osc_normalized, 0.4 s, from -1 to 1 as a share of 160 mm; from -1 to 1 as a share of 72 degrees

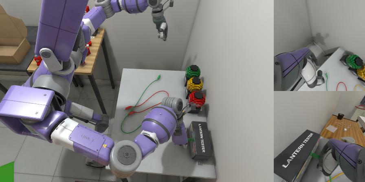R 616 -127 30, 33 19 -93, 5 -98 -18, 0, tips 16 44 105, 18 58 107, 7 45 63, -10 43 56. L 508 371 202, 8 -73 -68, -31 -67 68, 9, tips 18 -30 106, 18 -64 108, 6 -43 74, -10 -40 66. Base. Camera 430 -422 823, -6 58 -81, 100 8 -2

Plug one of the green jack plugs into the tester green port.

[-0.026, -0.001, -0.005, 0.000, 0.000, 0.000, 1.00, 0.000, 0.000, 0.000, 0.000, 0.000, 0.000, 0.000, 0.000, 0.000, 0.000, 0.000, 0.000, 0.000, 0.000, 0.000, 0.000, 0.000, 0.000, 0.80, 0.000, 0.000, 0.000, 0.000, 0.000, 0.000, 0.000, 0.000, 0.000, 0.000, 0.000, 0.000, 0.000, 0.000, 0.000]
